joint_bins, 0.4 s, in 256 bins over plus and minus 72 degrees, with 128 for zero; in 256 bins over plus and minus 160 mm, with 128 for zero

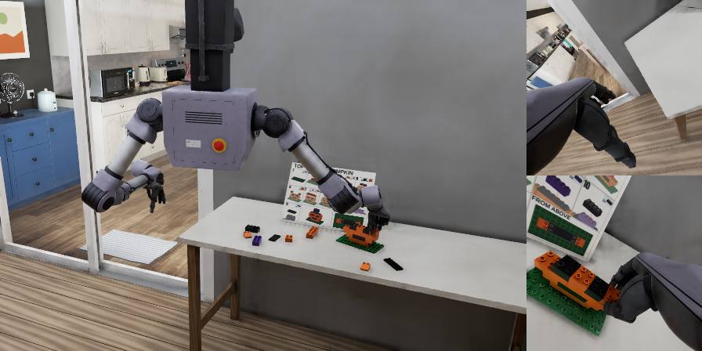R joints -8 44 80 28 -41 30, 424 -608 84, 1 2 -100, 89 -46 0, 25, tips 15 27 124, 22 67 125, 5 67 125, -12 42 56, -28 40 51. L joints -31 28 129 12 -59 20, 330 349 147, 0 0 -100, -100 0 0, 96, tips 15 12 123, 26 -105 124, 5 -106 125, -16 -106 122, -40 -102 103. Torso joints 528. Base. Camera -1572 -456 929, 94 16 -30, 18 -98 2

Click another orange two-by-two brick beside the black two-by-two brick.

128 127 127 127 129 128 28 127 128 127 128 128 128 128 129 129 128 129 127 128 128 128 128 129 128 128 128 128 255 128 128 128 128 128 128 128 128 128 128 128 128 128 128 128 128 128 128 128
